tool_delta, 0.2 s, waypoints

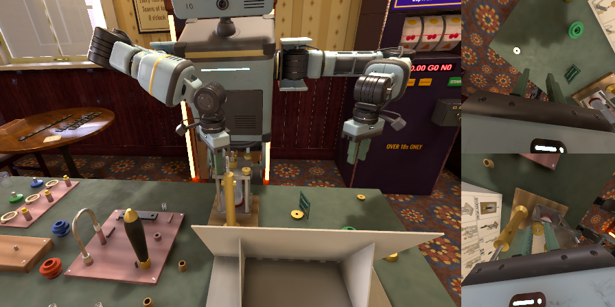R -59 378 624, 0 100 0, -42 0 91, 23. L 366 384 659, 0 100 0, -90 0 -43, 34. Base. Camera 1346, -2 47 88, 100 5 0

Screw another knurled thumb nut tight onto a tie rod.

R502500500500501546477 L500500500 B500500500
